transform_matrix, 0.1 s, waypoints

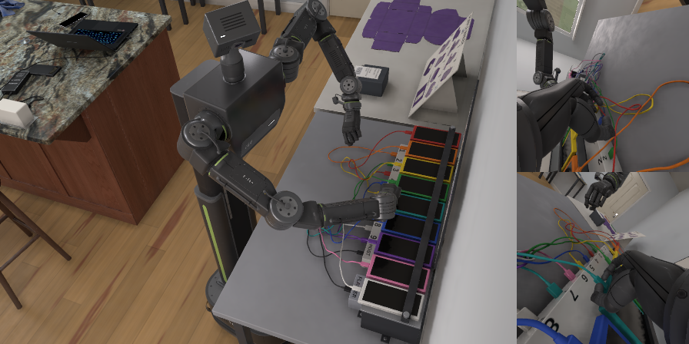R 492 152 100, 2 31 -95, -36 89 28, 3, tips 18 29 90, 15 51 91, 6 38 52, -8 37 47, -19 35 43. L 266 335 113, 36 4 -93, -19 98 -3, 13, tips 14 -22 90, 14 -58 92, 6 -37 63, -9 -34 56, -18 -33 50. Base. Camera 918 -864 1370, -49 51 -71, 79 60 -11
right matrix: -0.931 -0.364 0.024 0.492 -0.340 0.888 0.309 0.152 -0.134 0.280 -0.951 0.100; gripper: 0.003; thumb: 0.018 0.029 0.090; index: 0.015 0.051 0.091; middle: 0.006 0.038 0.052; ring: -0.008 0.037 0.047; little: -0.019 0.035 0.043
left matrix: -0.913 -0.185 0.364 0.266 -0.185 0.982 0.037 0.335 -0.365 -0.033 -0.930 0.113; gripper: 0.013; thumb: 0.014 -0.022 0.090; index: 0.014 -0.058 0.092; middle: 0.006 -0.037 0.063; ring: -0.009 -0.034 0.056; little: -0.018 -0.033 0.050
base: 0.000 0.000 0.000

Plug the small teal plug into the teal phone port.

right matrix: -0.956 -0.283 0.081 0.479 -0.273 0.956 0.109 0.150 -0.109 0.082 -0.991 0.100; gripper: 0.009; thumb: 0.017 0.023 0.090; index: 0.014 0.057 0.091; middle: 0.006 0.038 0.053; ring: -0.008 0.036 0.048; little: -0.019 0.035 0.044
left matrix: -0.915 -0.189 0.357 0.266 -0.188 0.981 0.036 0.336 -0.358 -0.034 -0.933 0.113; gripper: 0.014; index: 0.015 -0.058 0.091; middle: 0.006 -0.037 0.062; ring: -0.009 -0.033 0.056; little: -0.018 -0.033 0.049
